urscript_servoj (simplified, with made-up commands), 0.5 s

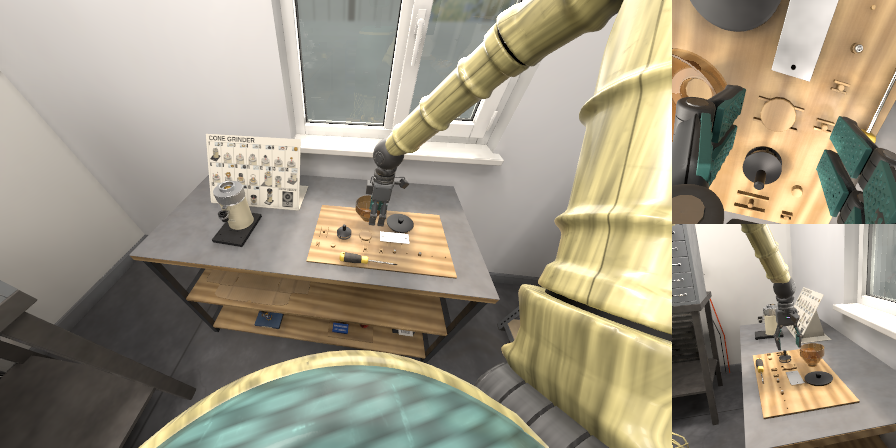R joints 145 24 6 115 -41 -36 139, 664 -315 131, 1 1 -100, -92 39 -1, 70. Torso joints 615. Camera 129 -22 666, 69 -18 -70, -26 -97 0
servoj([2.5292, 0.4270, 0.1108, 2.0093, -0.7198, -0.6268, 2.4204])
rq_move(95)
set_torso([0.615])

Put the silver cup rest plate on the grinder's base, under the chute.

servoj([2.5259, 0.4385, 0.0847, 2.0177, -0.7375, -0.6102, 2.4123])
